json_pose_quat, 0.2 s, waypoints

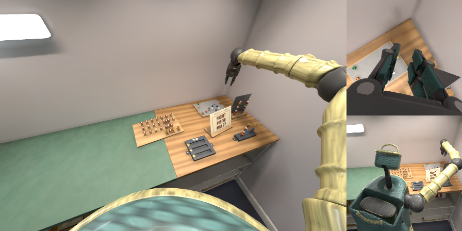R 1043 -310 244, 37 -14 -92, -35 -94 0, 28. Base. Camera 133 12 669, 72 10 -68, 14 -99 0
{"arm": {"position": [1.043, -0.310, 0.244], "rotation": [0.037, 0.963, -0.175, 0.200], "gripper": 0.028}, "base": [0.000, 0.000, 0.000]}

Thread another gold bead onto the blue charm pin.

{"arm": {"position": [1.057, -0.306, 0.194], "rotation": [0.038, 0.962, -0.175, 0.205]}}
